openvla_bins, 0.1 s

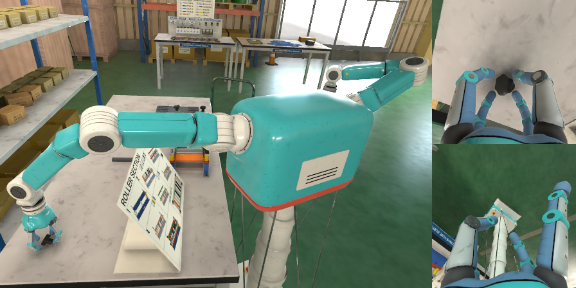R 518 -132 1345, -7 87 50, 34 49 -80, 32, tips 0 -23 123, 92 0 112, 0 23 123, -94 0 111. L -532 297 861, -6 87 49, 13 -48 87, 45, tips 0 28 123, 29 0 123, 0 -30 123, -29 0 123. Base. Camera 1586, 6 -87 -49

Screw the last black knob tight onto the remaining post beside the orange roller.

128 128 128 128 128 128 65 128 128 128 128 128 128 128 128 128 128 128 128 128 128 128 128 128 128 73 128 127 128 127 128 128 128 129 128 129 128 128 128 128 128
